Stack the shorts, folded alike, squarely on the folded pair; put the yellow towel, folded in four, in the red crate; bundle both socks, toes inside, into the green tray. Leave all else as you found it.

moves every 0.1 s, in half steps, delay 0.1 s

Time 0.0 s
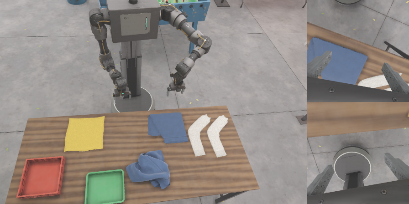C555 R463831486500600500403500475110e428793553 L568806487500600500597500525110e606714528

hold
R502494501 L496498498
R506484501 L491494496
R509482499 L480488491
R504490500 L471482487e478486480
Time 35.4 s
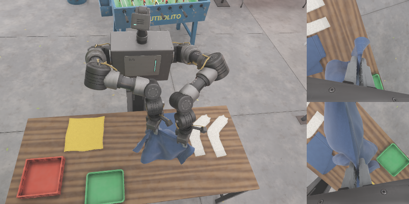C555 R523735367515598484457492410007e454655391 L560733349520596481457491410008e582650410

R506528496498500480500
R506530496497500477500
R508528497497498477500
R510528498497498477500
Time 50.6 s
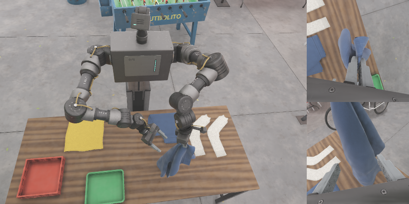C555 R535762361574557465457500410081e423704378 L560733349520596481457491410005e582650410

hold
hold
hold
hold
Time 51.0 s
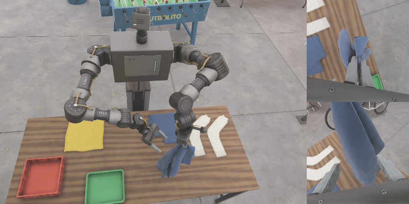C555 R535762361574557465457500410081e423704378 L560733349520596481457491410005e582650410

hold
hold
hold
hold
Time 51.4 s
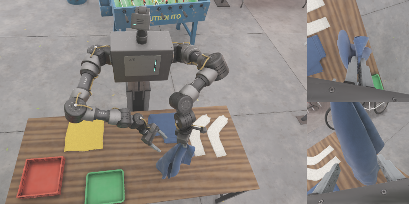C555 R535762361574557465457500410081e423704378 L560733349520596481457491410005e582650410

hold
hold
hold
hold
hold
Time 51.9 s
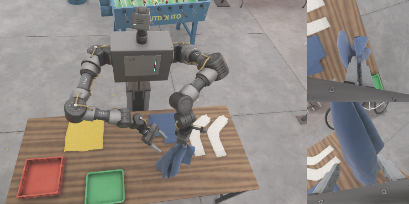C555 R535762361574557465457500410081e423704378 L560733349520596481457491410005e582650410

hold
hold
hold
hold
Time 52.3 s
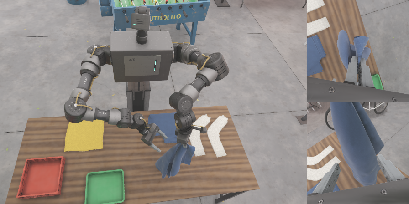C555 R535762361574557465457500410081e423704378 L560733349520596481457491410005e582650410

hold
hold
hold
hold
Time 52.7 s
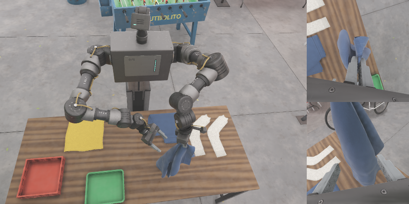C555 R535762361574557465457500410081e423704378 L560733349520596481457491410005e582650410

hold
hold
hold
hold
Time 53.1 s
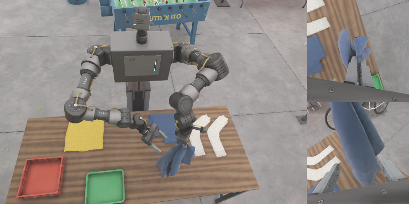C555 R535762361574557465457500410081e423704378 L560733349520596481457491410005e582650410

hold
hold
hold
hold
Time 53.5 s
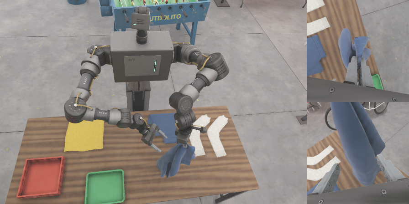C555 R535762361574557465457500410081e423704378 L560733349520596481457491410005e582650410

hold
hold
R499506502499500497503
R498512506499500497510e494510499
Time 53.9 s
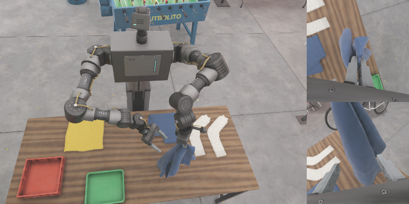C555 R535762361574557465457500410081e423704378 L560733349520596481457491410005e582650410

R496522509498498495500e492522503
R497528512497496492509
R496534514497496492500
R495532513497498492503
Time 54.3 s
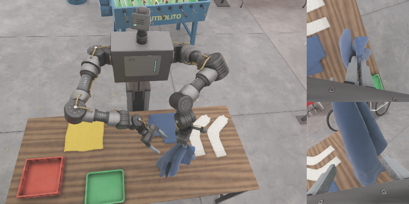C555 R535766363576554465458500409097e421709379 L560733349520596481457491410005e582650410

R495526511496498494500
R499516508
R500508504499498497500
R501502503
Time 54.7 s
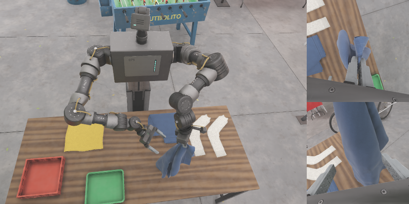C555 R534771365579550465460499408100e418717380 L560733349520596481457491410005e582650410

hold
hold
hold
hold
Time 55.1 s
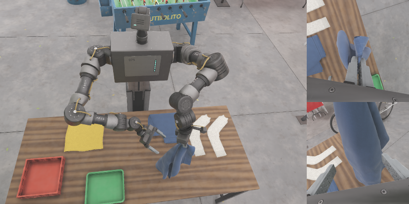C555 R534772365580550465460500408100e418718380 L560733349520596481457491410005e582650410

hold
hold
hold
hold
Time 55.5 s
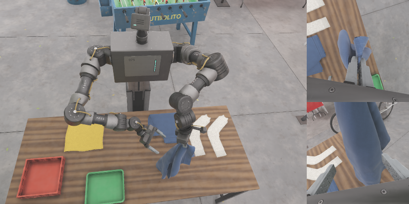C555 R534772365580550465460500408100e418718380 L560733349520596481457491410005e582650410

hold
hold
hold
hold
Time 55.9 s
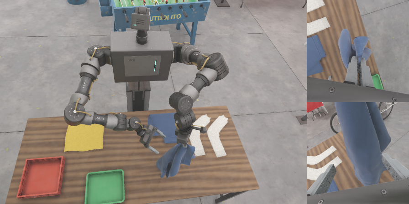C555 R534772365580550465460500408100e418718380 L560733349520596481457491410005e582650410

hold
hold
hold
hold
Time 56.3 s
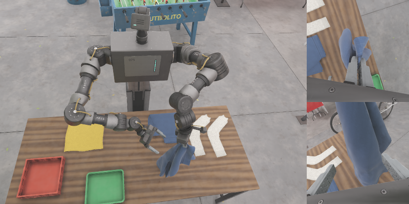C555 R534772365580550465460500408100e418718380 L560733349520596481457491410005e582650410

hold
hold
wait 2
R501506503
R502514505
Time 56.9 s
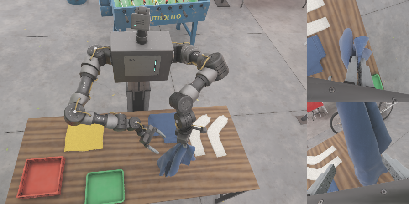C555 R534772365580550465460500408100e418718380 L560733349520596481457491410005e582650410

R503526508501498503500
R504536510
R505540513501496503500e512518503
R504538510501496503500e512516503
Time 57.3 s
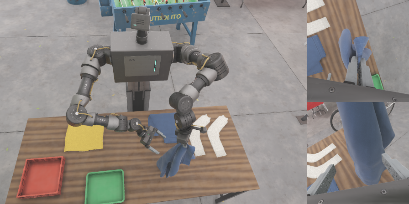C555 R535778367579551467461500408100e419721381 L560733349520596481457491410005e582650410

R503528508501498503500
R503522508501498503500
R500510504
hold
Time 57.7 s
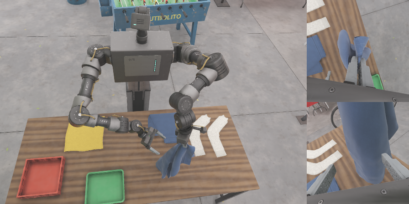C555 R536784368579553469463500407100e421724381 L560733349520596481457491410005e582650410

hold
R500498500
hold
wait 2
R500498500
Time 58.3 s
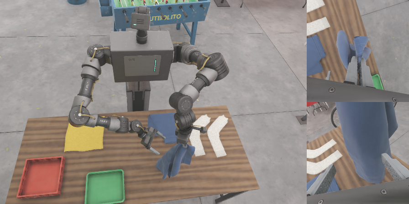C555 R536784368579553469463500407100e421724381 L560733349520596481457491410005e582650410

hold
hold
hold
hold
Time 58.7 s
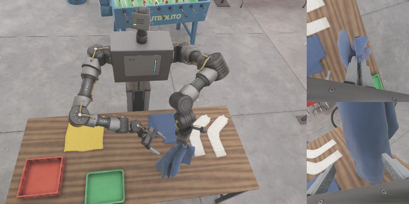C555 R536784368579553469463500407100e421724381 L560733349520596481457491410005e582650410

hold
hold
hold
hold
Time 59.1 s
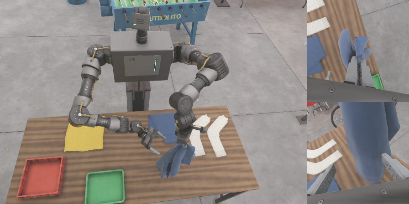C555 R536784368579553469463500407100e421724381 L560733349520596481457491410005e582650410

hold
hold
hold
hold
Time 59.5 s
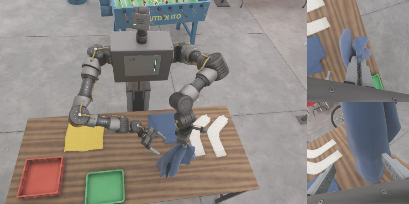C555 R536784368579553469463500407100e421724381 L560733349520596481457491410005e582650410

hold
hold
hold
hold
